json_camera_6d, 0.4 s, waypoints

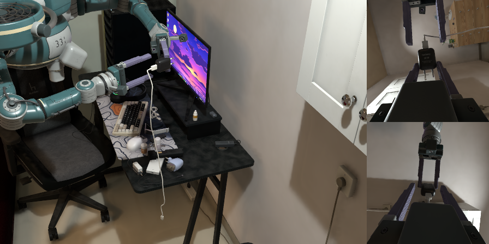R -115 -179 1571, 78 -38 50, -3 -82 -58, 62. L -54 -198 1591, 16 57 -81, 4 81 58, 41. Camera 2156, 3 -84 -54
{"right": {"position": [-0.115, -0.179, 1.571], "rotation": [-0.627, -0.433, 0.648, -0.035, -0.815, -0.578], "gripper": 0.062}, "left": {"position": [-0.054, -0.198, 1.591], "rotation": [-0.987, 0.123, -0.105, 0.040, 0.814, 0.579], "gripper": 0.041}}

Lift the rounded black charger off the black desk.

{"right": {"position": [-0.115, -0.179, 1.571], "rotation": [-0.626, -0.433, 0.648, -0.035, -0.815, -0.578], "gripper": 0.062}, "left": {"position": [-0.091, -0.197, 1.592], "rotation": [-0.987, 0.120, -0.102, 0.039, 0.815, 0.579], "gripper": 0.031}}
